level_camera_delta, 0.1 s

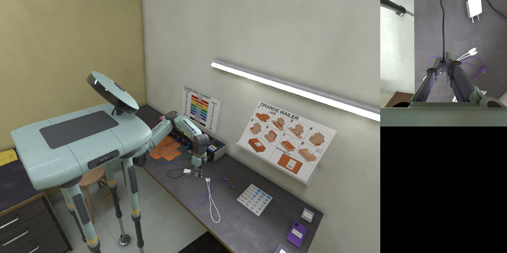R 111 880 838, 1 100 -1, 54 0 84, 10. Base. Camera 1808, 4 55 84, 100 -8 0

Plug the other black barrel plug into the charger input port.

R482452536499472500496 B500500500
